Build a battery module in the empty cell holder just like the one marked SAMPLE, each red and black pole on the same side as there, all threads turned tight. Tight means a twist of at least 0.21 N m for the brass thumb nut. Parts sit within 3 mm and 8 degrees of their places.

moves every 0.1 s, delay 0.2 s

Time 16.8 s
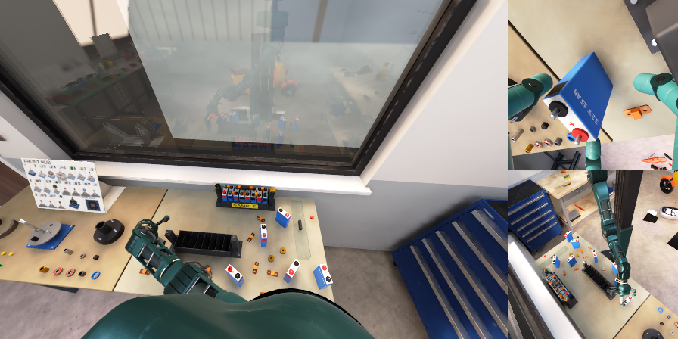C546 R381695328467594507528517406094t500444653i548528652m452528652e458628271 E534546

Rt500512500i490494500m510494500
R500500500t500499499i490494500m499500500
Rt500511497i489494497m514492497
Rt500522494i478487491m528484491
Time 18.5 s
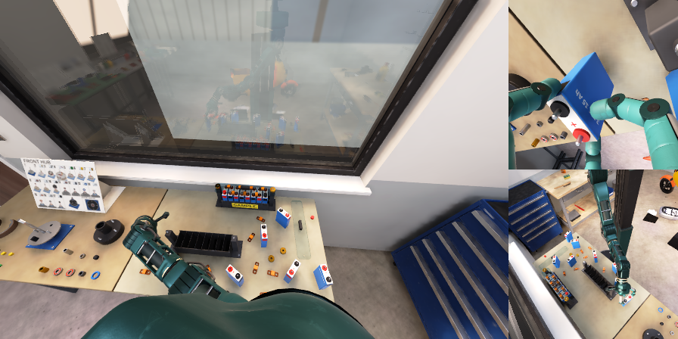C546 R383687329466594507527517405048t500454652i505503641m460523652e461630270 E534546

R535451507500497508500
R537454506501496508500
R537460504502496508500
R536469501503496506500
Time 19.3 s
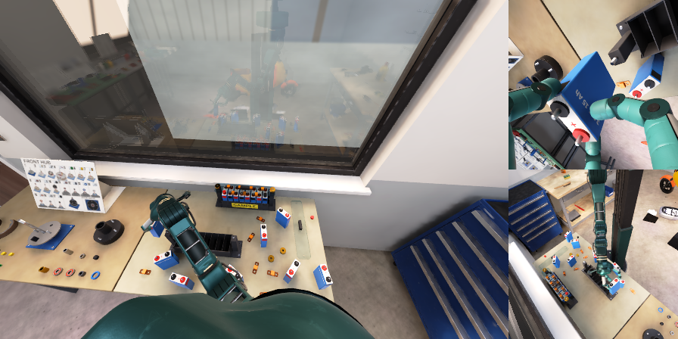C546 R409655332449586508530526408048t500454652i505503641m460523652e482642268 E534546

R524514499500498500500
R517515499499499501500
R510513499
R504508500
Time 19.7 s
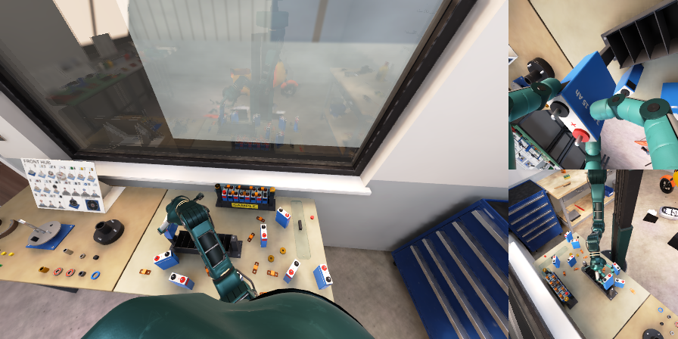C546 R422659331448585506534527410048t500454652i505503641m460523652e490645264 E534546

R501503499500500501500
hold
R501498500
R501498500
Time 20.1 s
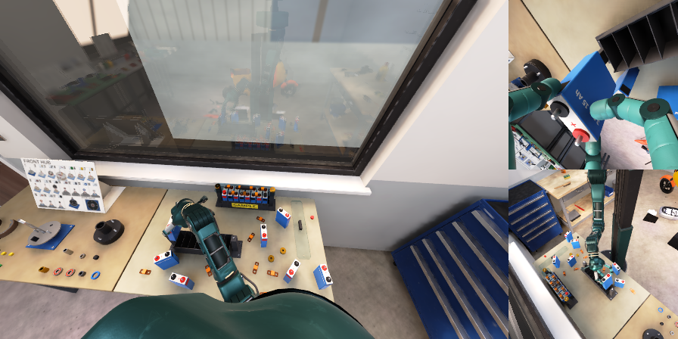C546 R424662331447585506533527410048t500454652i505503641m460523652e493646261 E534546

hold
hold
R500503500500499500500
R499509501
R499515500
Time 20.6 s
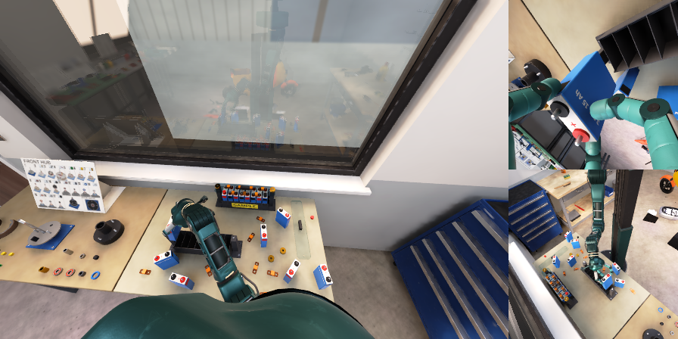C546 R424662331447585506533527410048t500454652i505503641m460523652e493646261 E534546

R499519500
R499522499
R499522499
R500517499
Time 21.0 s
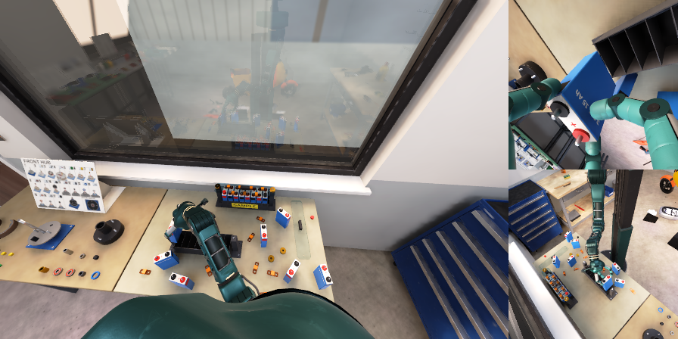C546 R423669331447585505534527410048t500454652i505503641m460523652e493647260 E534546

R500509500
R501506500
R502505500
R503503500
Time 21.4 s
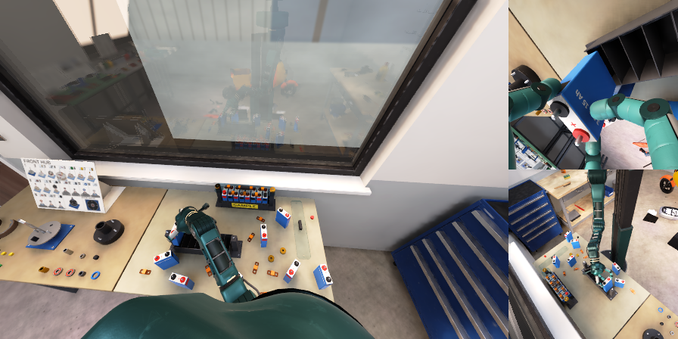C546 R423677331447585505534527410048t500454652i505503641m460523652e494647258 E534546

R504501499
R504500499
R503501499500500500500
R498502500499500495500
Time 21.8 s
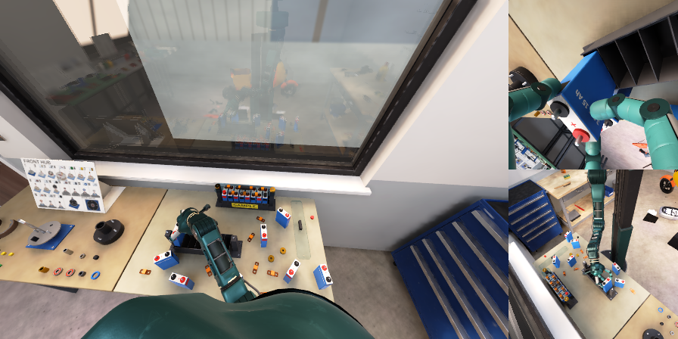C546 R424679331447585505534527410048t500454652i505503641m460523652e495648258 E534546

R492504500499500490500
R487506501499500487500
R486509501499500486500
R491512500499500488500
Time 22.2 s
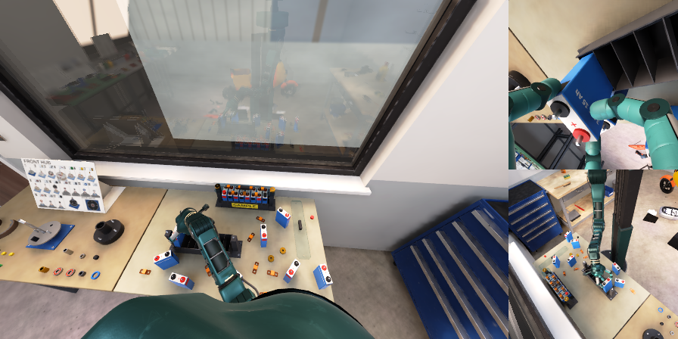C546 R423680331454589504536523410048t500454652i505503641m460523652e492647260 E534546

R498515499499500490500
R500515499500500491500
R500514499500500491500
R500511500499500493500
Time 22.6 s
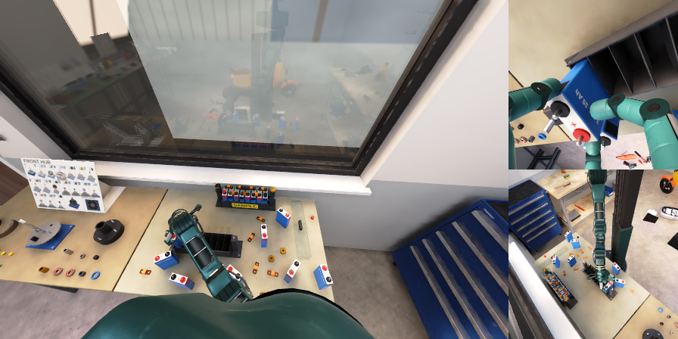C546 R420687332472596502540514409048t500454652i505503641m460523652e486644264 E534546

R500507500499500496500
R501503500500500498500
Rt500532491i500500501m540479483
Rm540479483
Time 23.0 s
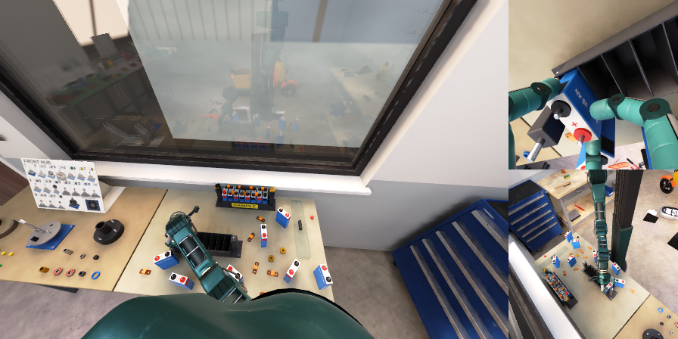C546 R419692332482598501541509409048t500454652i505503641m460523652e482642267 E534546

Rm540479483
Rm540479483
Rm540479483
R501500499t500517497m522488495
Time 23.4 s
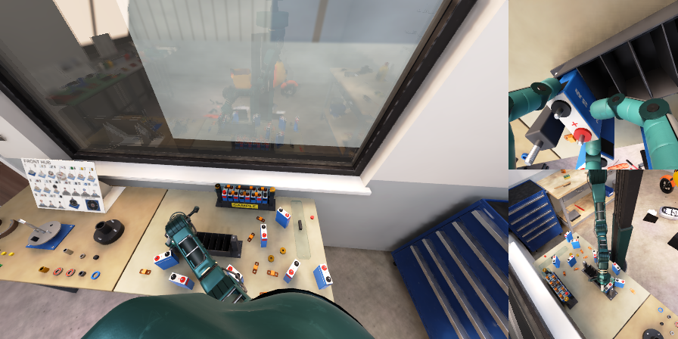C546 R419692332482598501541509409049t500454652i505503642m460523652e482642266 E534546

Rt500499500m500500501
R501500500i501501500m499500500
Rt500499500m499501500
Rt500499500i503502501
Rt500498500i503502501m499501500
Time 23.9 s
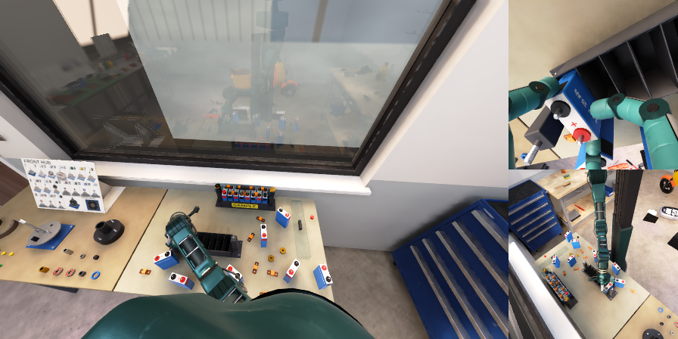C546 R419692332482598501541509409052t500452652i506503642m458524653e481642267 E534546

Rt500492500i517510506m493504500
Rt500489500i527516509m490506500
Rt500493500i532518508m493504499
Rt500499500i524514505m498501500
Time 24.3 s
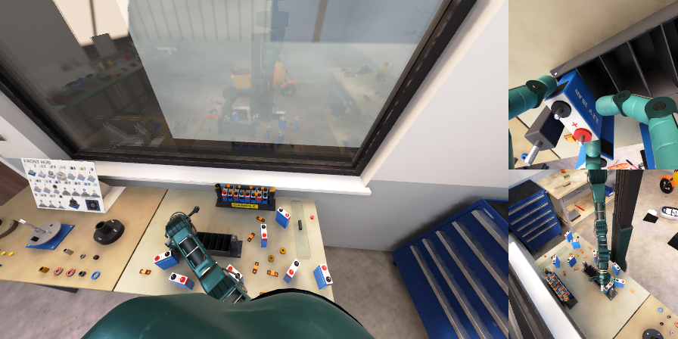C546 R420693332482598501541509409066t500447652i515509645m454526653e482642267 E534546

Rt500503500i515509502m503498500
Rt500505500m504498500
Rm504498500
hold
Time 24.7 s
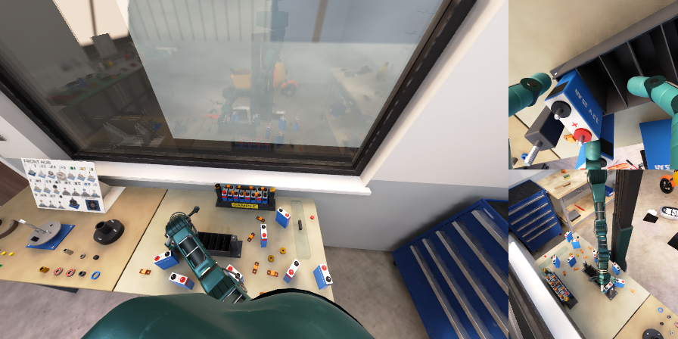C546 R419693332482598501541509409092t500444652i543525652m451528653e481642267 E534546

hold
hold
R500496500
R500490500
R503484502499502499500
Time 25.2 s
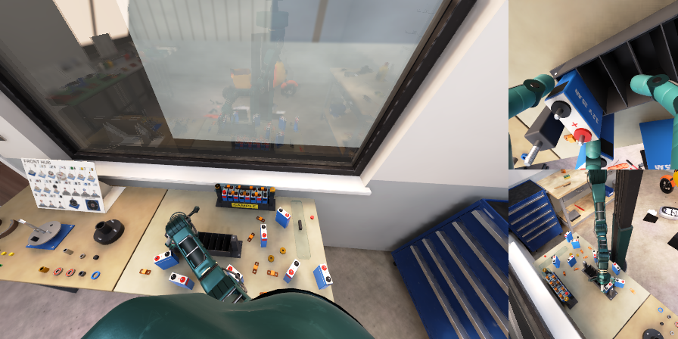C546 R420692332483598501541508409089t500447652i545526653m454527652e481642267 E534546

R509480504498505498500t500498500i503502500m498501500
R520481509496510497500
R532485513493516496500
R544491517491524494500
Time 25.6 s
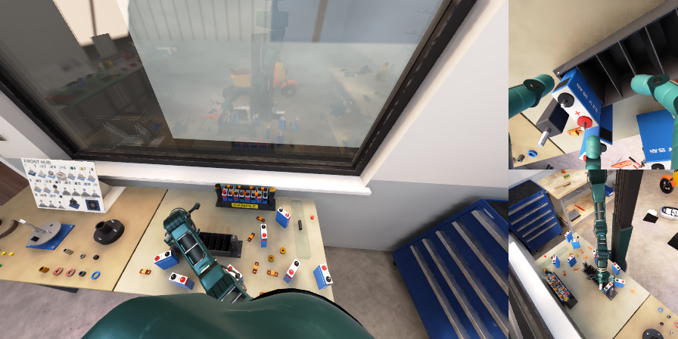C546 R423685333484599500536506407091t500446652i546527653m453527652e481642268 E534546

R553496520490529493500
R556498520491531493500
R558498519492533493500
R559498516493534493500
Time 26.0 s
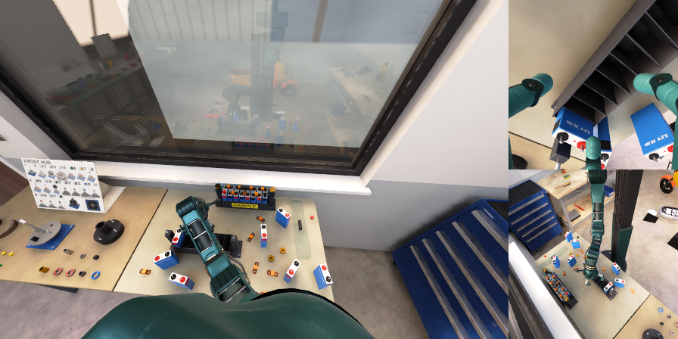C546 R443682340490599491499491400094t500445652i548528653m452528652e483640273 E534546

R559498516494534494500
R559500515495535494500
R559501513496536494500
R560500512498536494500
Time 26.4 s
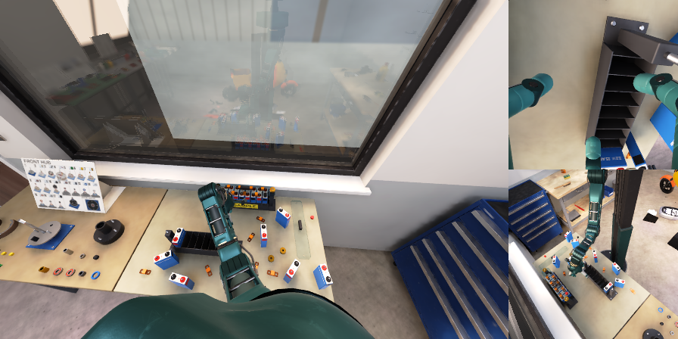C546 R469681347492599485448483416094t500445652i548528653m452528652e488638280 E534546

R560501510499535494500
R560501509500535494500
R560502508501534494500
R561502508503534494500
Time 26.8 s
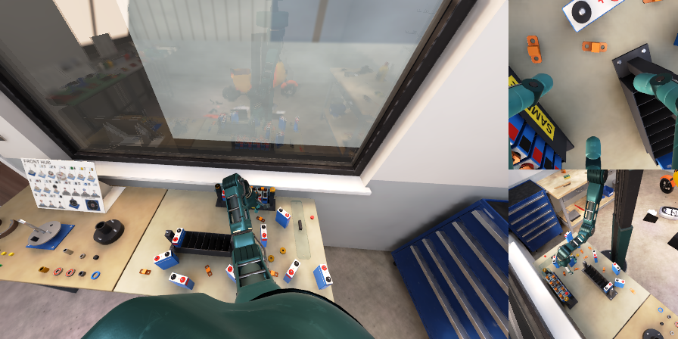C546 R496681351492599486411487456094t500445652i548528653m452528652e496635287 E534546

R559502507504533494500
R554502505505529494500
R546502503504524494500
R532501501503517495500
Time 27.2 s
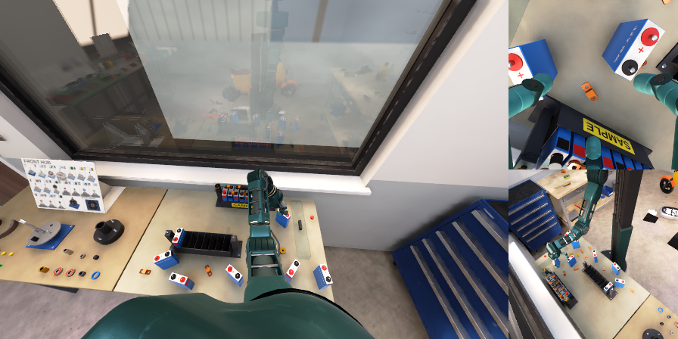C546 R522682354495600495400495506094t500445652i548528653m452528652e506632292 E534546

R519500501503510497500
R509500501
R503500500500501499500
R500500500
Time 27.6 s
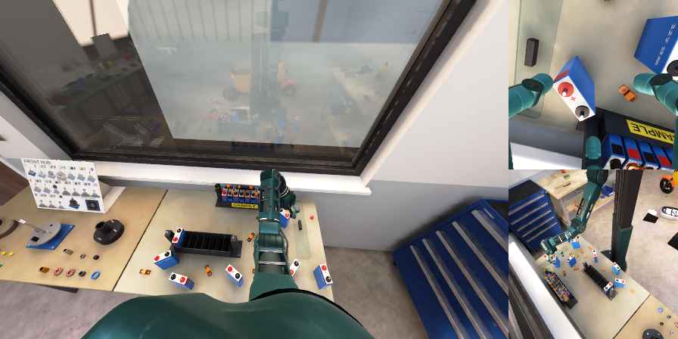C546 R535683355500600500404500528094t500445652i548528653m452528652e511631294 E534546

hold
hold
R500503500
R500506500
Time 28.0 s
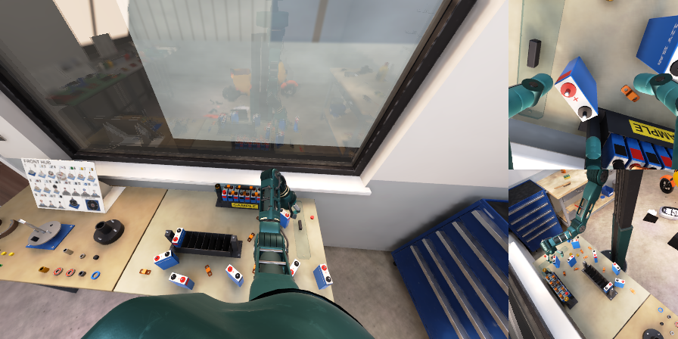C546 R535683355500600500404500528094t500445652i548528653m452528652e512631294 E534546

R500510500
R500514500
R500516500
R500516500
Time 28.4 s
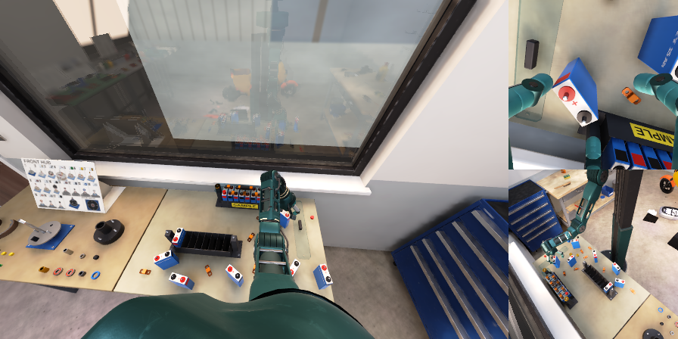C546 R535686355500600500404500528094t500445652i548528653m452528652e512631294 E534546

R500512500
R500507500
R500503500
hold
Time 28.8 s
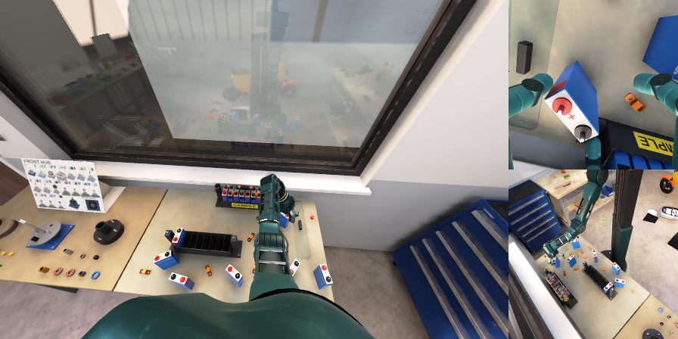C546 R535692355500600500404500528094t500445652i548528653m452528652e512630294 E534546

hold
Rt500506500i495497500m505497500
Rt500511500i490494500m510494500
Rt500512500i490494500m510494500
Rt500512500i490494500m510494500
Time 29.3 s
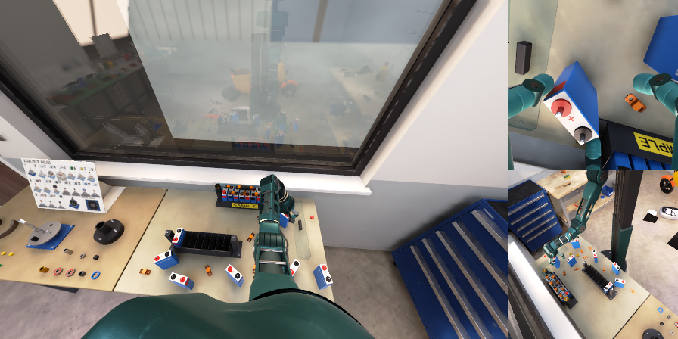C546 R535693355500600500404500528092t500446652i547527653m453527652e512630294 E534546

Rt500501500i493496500m501500500
Rt500510498i488493497m515491497
Rt500522494i477487491m529483491
Rt500531490i470483485m539478484
